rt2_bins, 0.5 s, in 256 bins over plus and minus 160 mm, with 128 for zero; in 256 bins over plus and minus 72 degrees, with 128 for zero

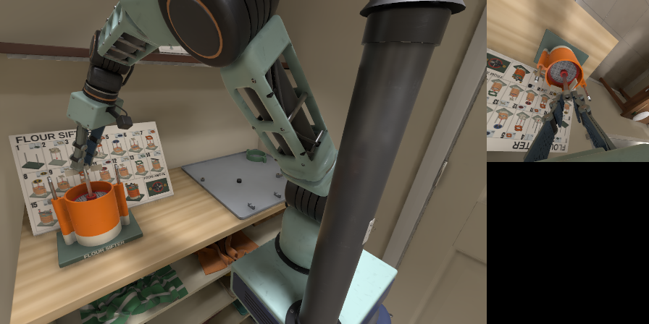R 490 349 249, 31 31 -90, -70 71 0, 21. Base. Camera -167 374 499, 70 -59 -40, -63 -78 6

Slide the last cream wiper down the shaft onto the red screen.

0 128 128 79 128 128 128 254 128 128 128
